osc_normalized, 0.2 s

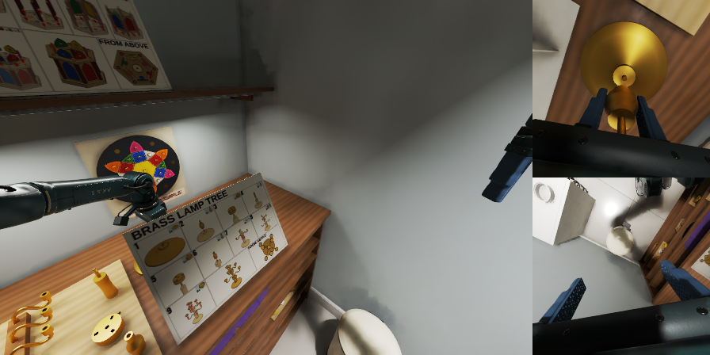R 350 -400 416, -2 0 -100, 0 100 0, 110. L 563 385 92, 1 0 -100, 48 88 0, 41. Base. Head 1 29. Camera 121 2 566, 87 1 -49, 2 -100 0

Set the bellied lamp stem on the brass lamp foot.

[0.000, 0.000, 0.000, 0.000, 0.000, 0.000, -1.00, -0.040, 0.030, -0.021, 0.000, 0.000, 0.000, 0.43, 0.000, 0.000, 0.000, 0.000, 0.000]
